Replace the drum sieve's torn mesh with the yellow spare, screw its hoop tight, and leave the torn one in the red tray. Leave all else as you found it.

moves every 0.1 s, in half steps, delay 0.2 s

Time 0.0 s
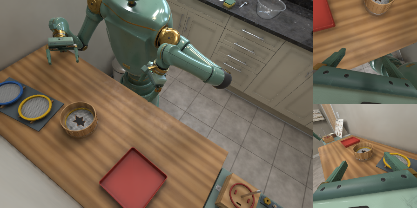C556 R412677424527523407405492470110e402724514 L508678390463591484463502593110e595658398

hold
R501494502e491492509 L501494502
R501482502e477472521 L501484502e501486502
R499468503498500501500e468450532 L502470504e502474504
R500456504e468438532 L502456504498500501500e499468503
R502446504e467432524 L501446502e492466497
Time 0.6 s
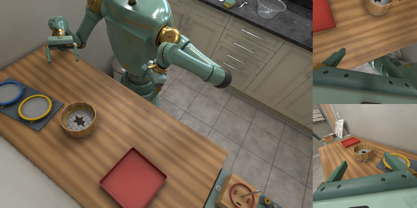C556 R412674424527523407405492470110e400721515 L508676390463591484464502593110e595656398

R501448502e475434518 L500448500e492466497
R498456501e486442517 L500458500e496466502
R500458500e490444518 L501460502e500462504
R500460500e494446516 L501460502e500460504
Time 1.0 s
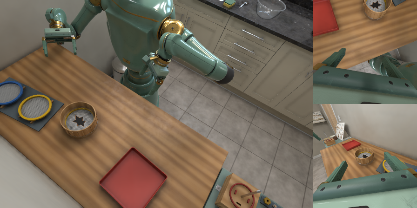C556 R412663424528523407405492470110e393707521 L508665390462591483464502593110e594649398

R498460501e494446516 L500458500e500460504
R498458501e491444515 L500458500e499460503
R500458500501502502500e493446514 L500460500e500460504
R500458500e493444514 L500458500e500458504
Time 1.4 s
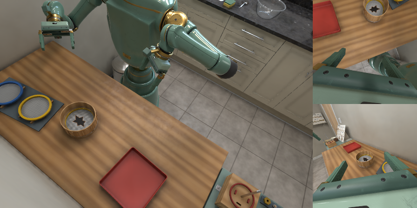C556 R412654424528523407405492470110e391695524 L508656390462591483464502593110e593641399

R500458500e491442515 L500458500e500456504
R500460500e490442518 L500460500e500458504
R498468501e496446520 L499468498e503458507
R498482501e496460520 L499480498502500499500e505468506
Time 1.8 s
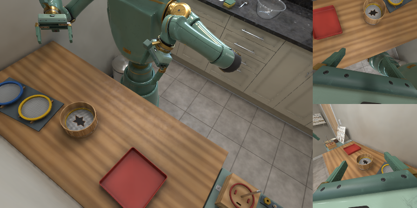C556 R412645424527523407405491470110e389682527 L508647390462591483464502593110e593632399

Re494480511
hold
hold
R500496500
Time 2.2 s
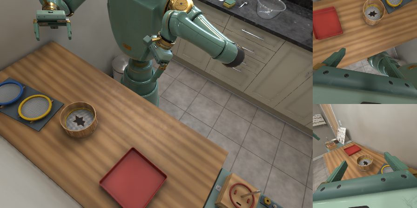C556 R412643424527524407405492470110e388674531 L508644390463591484464501593110e594625400

hold
B500502502
B502508508
B505518518
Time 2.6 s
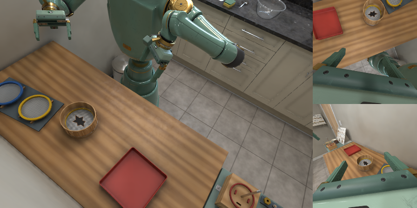C556 R412642424527524407405491470110e388674530 L508644390463591484464501593110e594625400

B508529529
B510538539
B511546548
B513554555
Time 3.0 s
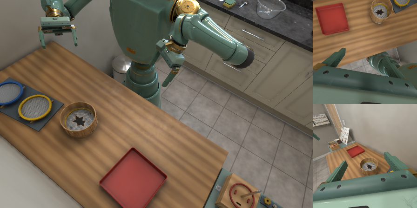C556 R424642410533523409407492464110e392674518 L522644383464591481457502590110e604625399

R504498500500500500500 B514559560
B514563563
B514562563
B514561562
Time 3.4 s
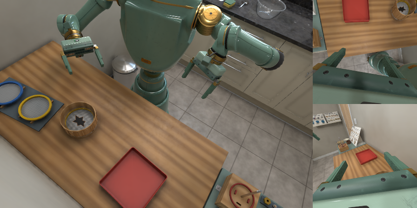C556 R464642377550524417416492447110e413674474 L565644369468591475441501581110e645625401

B513557558
L497498503 B513554554
B511545546
B509537538
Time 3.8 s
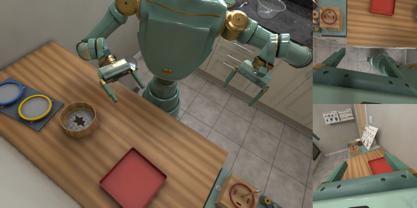C556 R501642356563523426425492434110e432674447 L602644364472591470429501570110e672625408

B507527528
B505516517
hold
hold
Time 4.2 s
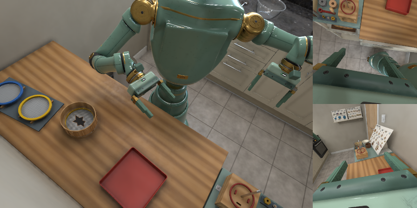C556 R526642345570524433432492427110e451674427 L627644364475591468422501563110e694625416

hold
hold
hold
hold
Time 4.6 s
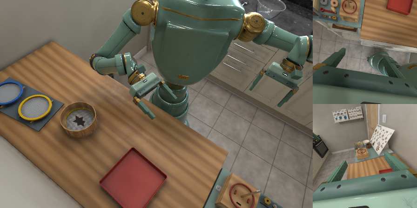C556 R527642345571523433433492426110e453674425 L627644364476591467422502562110e696625416

hold
hold
hold
hold
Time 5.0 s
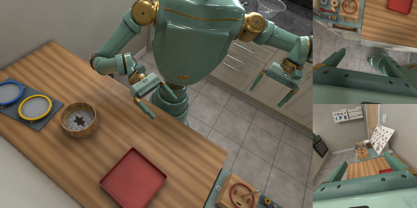C556 R527642345570523433433492426110e453674425 L627644364476591467422502562110e696625416

R500500500502500499500
R495506498507502497500
R490514492515506495500
R483524488525510493500e488488499
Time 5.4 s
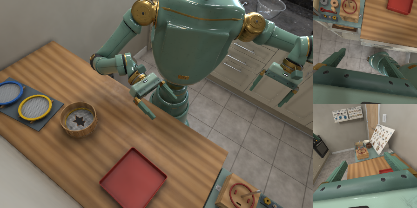C556 R527642345571524433433493426110e453674425 L627644364476591467422501562110e696625416

R476534485534516489500e482482499
R465542481544522487500e482482499
R455550479554528482500e483480497
R448556477559534480500e479476498
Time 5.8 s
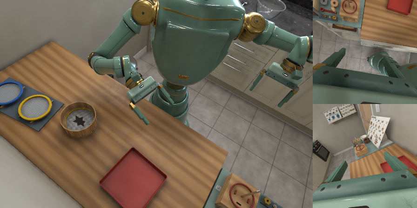C556 R522649342566533433426513434110e451672425 L627644364476591467422501562110e696625416

R438560480564542478500e477472497
R424562482570552475500e475468498
R412562485571562472500e474466501
R404562491571572472500e472464502
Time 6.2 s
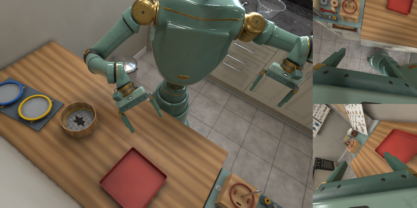C556 R508663336553557437418553479110e445665425 L627644364476591467422501562110e696625416

R395558497571580472500e472462502
R388554504568590471500e473460503
R382546511565596473500e475460507
R376540523561604475500e475458507
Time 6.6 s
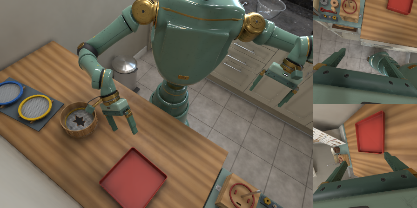C556 R489675335537576446436563545110e441660425 L627644364476591467422501562110e696626416

R377532529557608476500e475458509
R380524535550610480500e478460510
R385516541545610482500e480462514
R392510547539608485500e481466515
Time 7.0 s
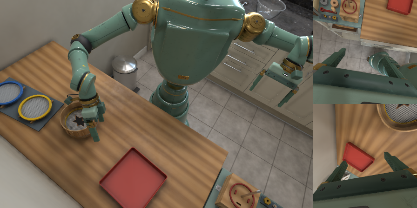C556 R462684340517591463506536593110e435651428 L627644364476591467422501562110e696625416

R400502550533606490500e482468515
R408498550529602491500e484468514
R420494547525594493500e488470512
R431492546522584495500e490476511
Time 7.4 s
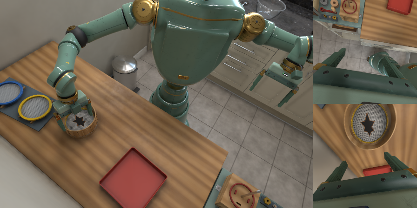C556 R439686350504598481577509563110e431644431 L627644364476591467422501562110e696626416

R441492544518576496500e491480515
R451492537514564498500e492480512
R461492531511552500500
R473494523509538500500
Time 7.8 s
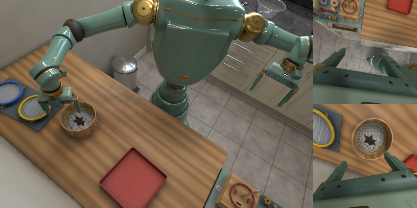C556 R424684360501600495600500507110e429638434 L627644364476591467422501562110e696626416

R482496515505524502500
R493498508503512501500
hold
hold
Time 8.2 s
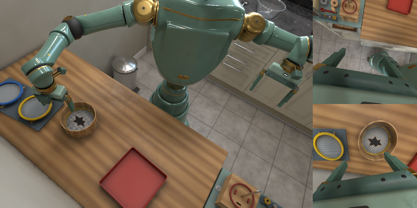C556 R418683365500600500598500480110e428636436 L627644364476591467422501562110e696625416

hold
R494518507500500500460
R488540517500500500460
R480570524500502500460
R477592528500504500460
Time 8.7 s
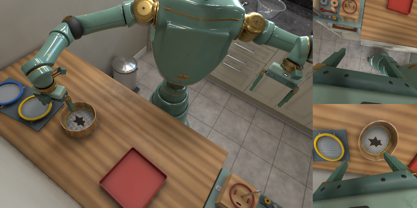C556 R418685365500600500598500480092e428636436 L627644364476591467422501562110e696625416

R485592520500502500475
R494576507
R498554501
R500534500
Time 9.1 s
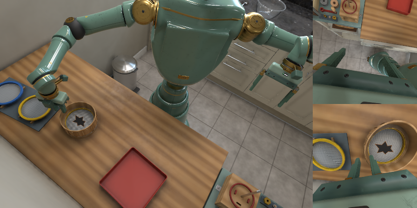C556 R414702370500600500598500479027e428641440 L627644364476591467422501562110e696625416

R501514502
R501504502
hold
R500500500500500500473
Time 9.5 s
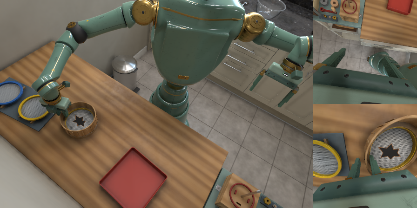C556 R414711370500600500598500479027e429645440 L627644364476591467422501562110e696625416

hold
hold
hold
hold
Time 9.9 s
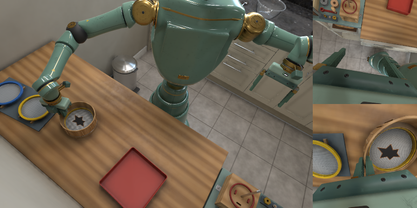C556 R414711370500600500598500479003e429645440 L627644364476591467422501562110e696625416

R502504499
R502510499
R500514500
R500520500
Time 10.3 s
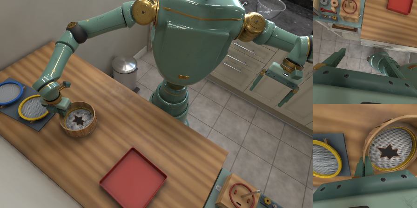C556 R414711370499600500598501479003e429645440 L627644364476591467422501562110e696625416

hold
hold
hold
R502528499
R502536499
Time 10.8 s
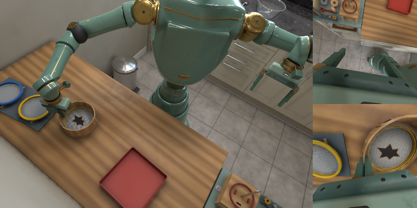C556 R414711370499600500598501479003e430645439 L627644365476591467422501562110e696625416

R501538497501496497500
R500540496501492497500
R500540489501484497500
R500540485502476499500
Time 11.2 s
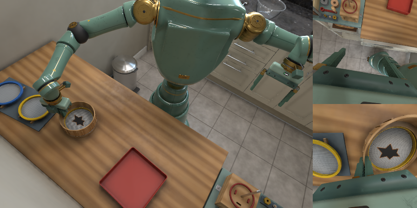C556 R414711370499600499598501481003e430645439 L628644365476591467422501562110e696625416

R500540476502464499500
R505538467502450499500
R511534456502432499500
R519526445502416499500
